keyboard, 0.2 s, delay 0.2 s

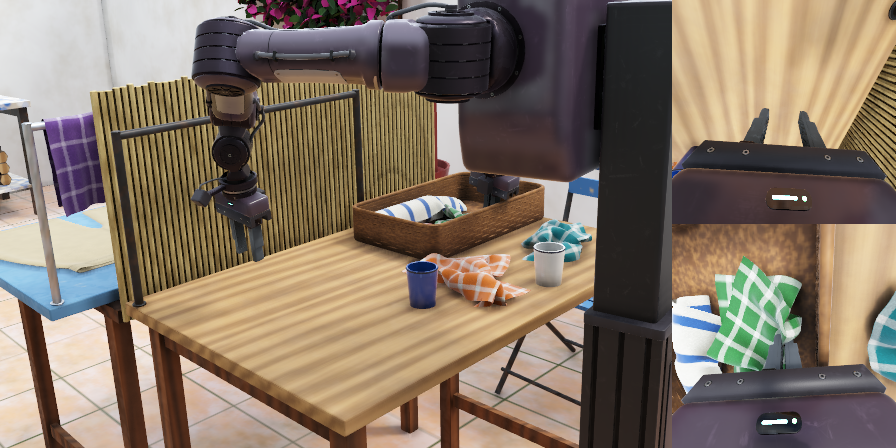R 345 544 1774, -4 97 25, 66 21 -72, 3. L -189 467 1374, 4 99 16, -67 -9 74, 42. Camera 583, -2 29 96, 100 5 0

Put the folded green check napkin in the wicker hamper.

R> d1 f1 s1 k1 l1 z5
